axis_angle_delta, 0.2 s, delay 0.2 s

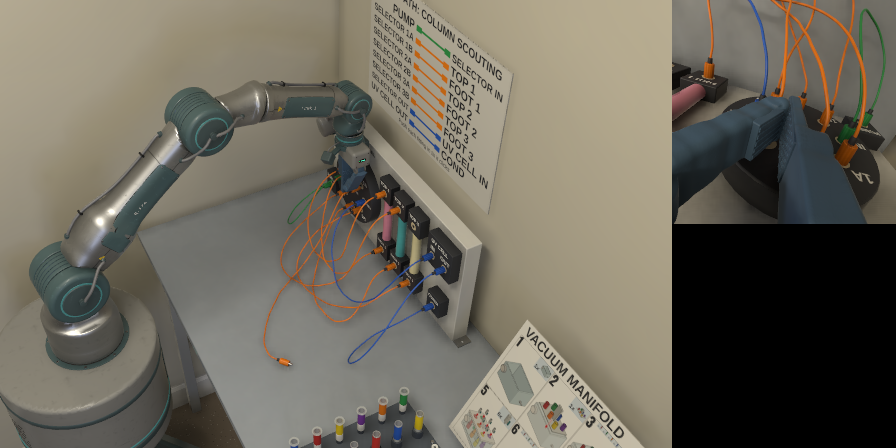R 718 -22 190, 0 0 -100, 15 99 0, 0. Base. Camera -201 -1169 1451, 44 58 -69, 79 -61 0

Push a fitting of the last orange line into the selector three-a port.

position: 0.2 0.0 0.1; rotation: 0.17 -0.95 0.27 0.1; gripper: 0.1
base: 0.0 0.0 0.0
